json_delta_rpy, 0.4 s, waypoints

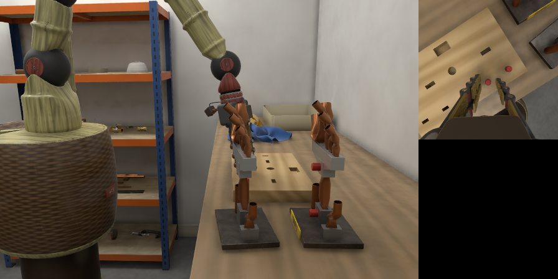R 613 0 64, 19 -8 -98, -39 -92 0, 38. Camera 691 -920 345, -18 96 -22, 98 18 -2

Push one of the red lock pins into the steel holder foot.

{"arm": {"position": {"x": -0.5, "y": 0.7, "z": -6.5}, "rotation": {"roll": 0.0, "pitch": -0.1, "yaw": 0.0}}}
